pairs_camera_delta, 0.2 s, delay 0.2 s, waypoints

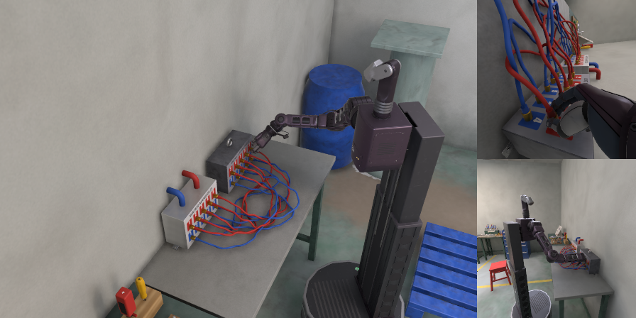R 80 -49 2309, -58 43 69, -42 57 -71, 10, tips 14 30 103, 22 51 105, 6 53 106, -8 36 47, -19 35 43. Base. Camera 1508, -3 -78 -62

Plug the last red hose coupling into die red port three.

position x=-16 y=-12 z=+11 rotation rx=+0.4 ry=+0.2 rz=+1.2 grip=-10 thumb thumb_x=+7 thumb_y=+43 thumb_z=-34 index index_x=-6 index_y=-26 index_z=-14 middle middle_x=-3 middle_y=-27 middle_z=-16 ring ring_x=+0 ring_y=+0 ring_z=+0 little little_x=+1 little_y=-1 little_z=+1 | base forward=+0 left=+0 turn_left=+0.0
